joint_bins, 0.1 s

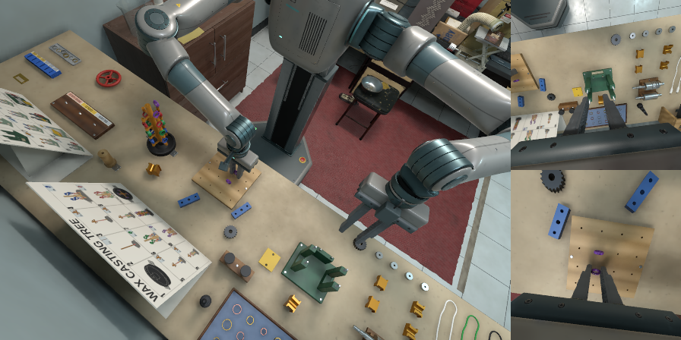R joints 89 5 -108 92 -91 72 87, 553 73 883, -4 0 -100, 0 -100 0, 21. L joints 107 70 -96 108 -91 86 -142, 606 455 1120, 26 0 -97, 0 100 0, 35. Torso joints 760. Base. Camera 906 287 1696, -44 -18 -88, -58 81 12

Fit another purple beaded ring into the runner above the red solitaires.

130 128 129 129 130 129 128 0 128 128 128 128 128 128 128 69 128 128 128 128
